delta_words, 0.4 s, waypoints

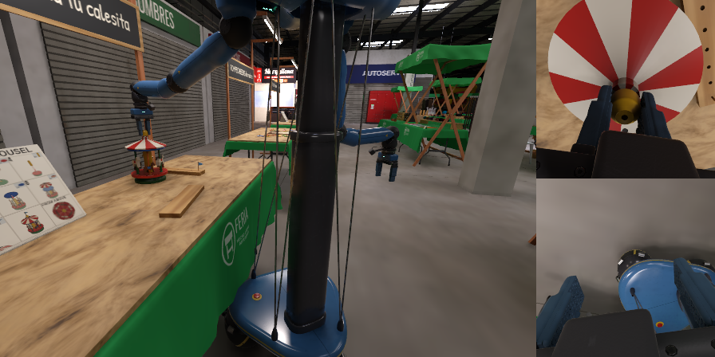R 614 352 1241, 0 100 0, 24 0 -97, 94. L -653 144 1320, 0 100 0, 67 0 74, 29. Base. Camera 1168, 0 28 96, 100 -1 0

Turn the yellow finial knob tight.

R right 1 ccw 1 L up 1 cw 53 close 11 B501500500
